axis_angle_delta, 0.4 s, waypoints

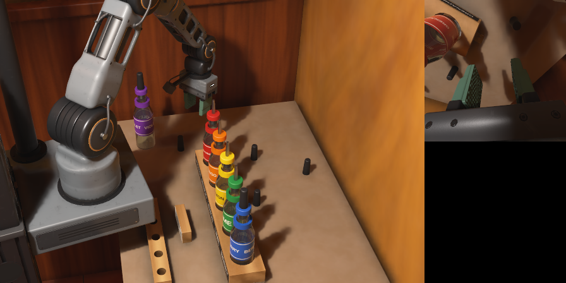R 411 230 165, -6 -4 -100, -48 87 -1, 42. Base. Camera -74 -1098 1178, 29 72 -63, 93 -37 0

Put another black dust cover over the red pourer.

position: -4.7 2.4 -7.3; rotation: -0.44 0.90 0.01 1.6
base: 0.0 0.0 0.0
